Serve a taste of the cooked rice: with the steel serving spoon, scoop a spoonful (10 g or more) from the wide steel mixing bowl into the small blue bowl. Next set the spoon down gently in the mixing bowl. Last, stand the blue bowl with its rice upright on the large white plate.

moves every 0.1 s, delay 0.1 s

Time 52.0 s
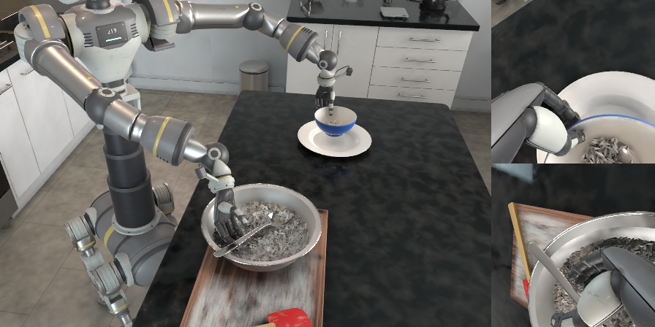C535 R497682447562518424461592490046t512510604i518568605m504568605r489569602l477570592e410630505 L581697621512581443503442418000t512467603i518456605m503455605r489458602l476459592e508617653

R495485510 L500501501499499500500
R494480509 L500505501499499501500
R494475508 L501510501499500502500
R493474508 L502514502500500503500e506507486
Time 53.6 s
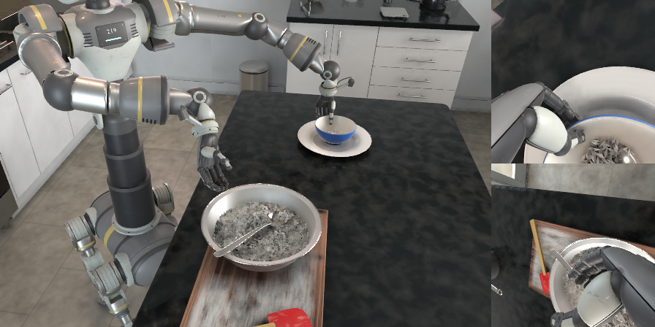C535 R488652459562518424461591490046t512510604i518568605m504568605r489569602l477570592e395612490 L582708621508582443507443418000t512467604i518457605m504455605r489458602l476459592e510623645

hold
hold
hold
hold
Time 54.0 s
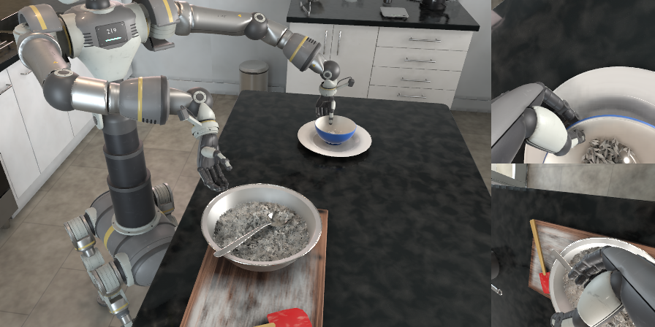C535 R488652459562518424461591490046t512510604i518568605m504568605r489569602l477570592e396612490 L582708622508582443507443418000t512467604i518457605m504455605r489458602l476459592e510623645

Lt503469482i498523486
L500501500500500500500t501478490i498516492m500504498r500503499
Lt500495499i500504499m500501500r500501500
Lt500501500i500499500m500499500r500499500
Ll500499500
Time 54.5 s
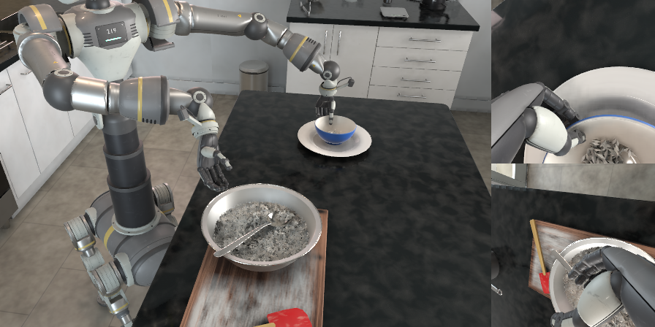C535 R487652459562518424461592490046t512510604i518568605m504568605r489569602l477570592e396612490 L582708622508582443507443418001t512469604i518456605m504455605r489458602l476459592e510623644

Lt500500499i499499500m500499500r500498500l500498500
Li500498500m500498500r500498500
Lt500502499i500496500m500496500r500496500l500496500
Lt500506500i500491500m500492500r500493499l500491500
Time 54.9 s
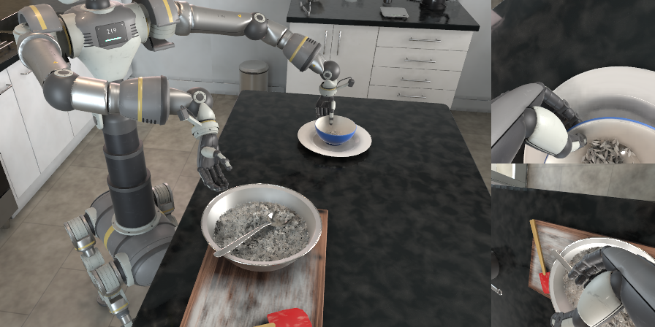C535 R488652459562518424461591490046t512510604i518568605m504568605r489569602l477570592e396612491 L582708622508582443507443418005t512471604i518455605m504454605r489456602l476458592e510623644

Lt500511500i500488500m500489500r500489500l500484500
Lt500508500m499491500
Lt500504500i500494500r500491501
Ll501495500
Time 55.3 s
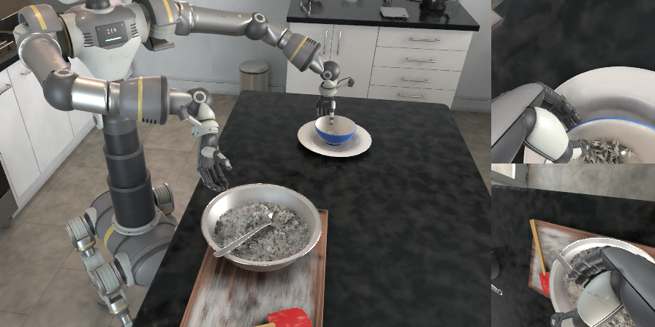C535 R488652459562518424461591490046t512510604i518568605m504568605r489569602l477570592e396612491 L582708622508582443507443418024t512480604i518444605m504444605r489447602l476444592e510623644

L500499500
L500496501
L499491502
L499486504
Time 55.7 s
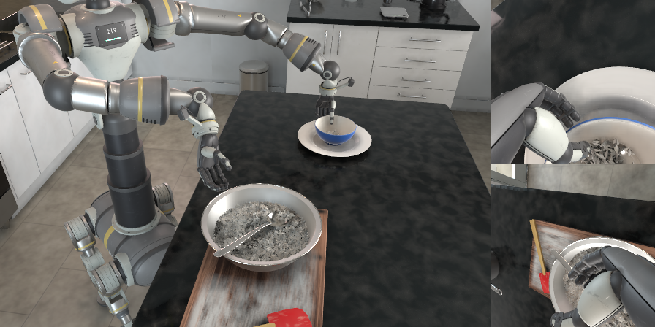C535 R488652459562518424461591490046t512510604i518568605m504568605r489569602l477570592e396612490 L582707622508582443507443418026t512481604i518441605m503442605r489442602l477439592e510623645

L499482505
L497478505
L492476504
L485473504
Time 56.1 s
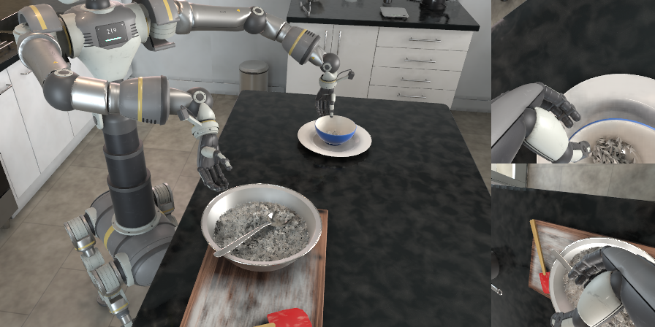C535 R488652459562518424461591490046t512510604i518568605m504568605r489569602l477570592e396612490 L581699624508582443507443418026t512481604i518441605m503442605r489441602l477439592e508617653

L477472504
L473471503
L474473501
L479480501
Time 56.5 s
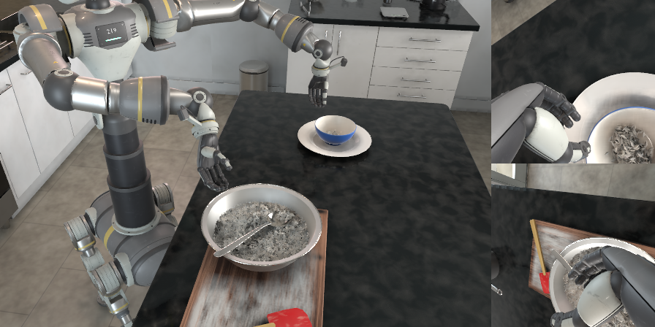C535 R487652459562518424461591490046t512510604i518568605m504568605r489569602l477570592e396612490 L571687625508582443507443418026t512481604i518441605m503442605r489441602l477439592e501610666

L487488500
L495495500
L499499500
hold
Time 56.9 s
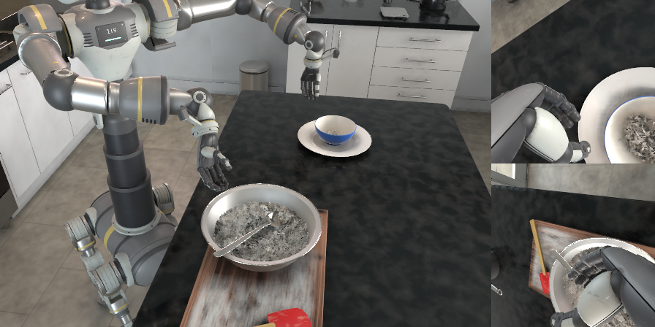C535 R488652459562518424461591490046t512510604i518568605m504568605r489569602l477570592e396612491 L566682626508582443507443418026t512481604i518441605m503442605r489441602l477439592e499608669

hold
hold
hold
hold
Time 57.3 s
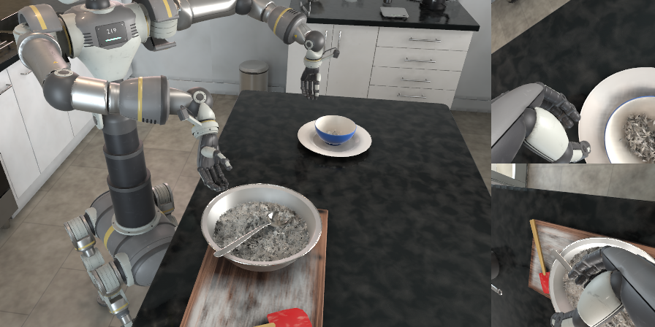C535 R488652459562518424461591490046t512510604i518568605m504568605r489569602l477570592e396612491 L566682626508582443507443418026t512481604i518441605m503442605r489441602l477439592e499608669

hold
hold
hold
hold
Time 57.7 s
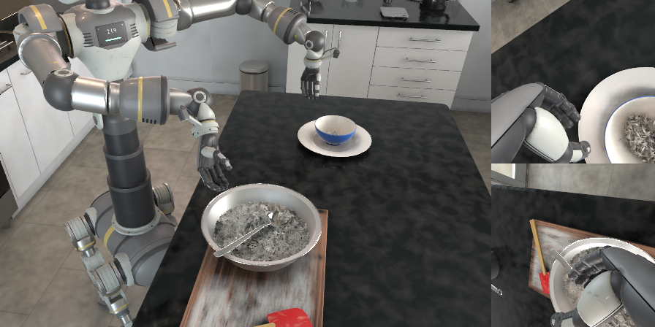C535 R488652459562518424461591490046t512510604i518568605m504568605r489569602l477570592e396612490 L566682626508582443507443418026t512481604i518441605m503442605r489441602l477439592e499608669

hold
hold
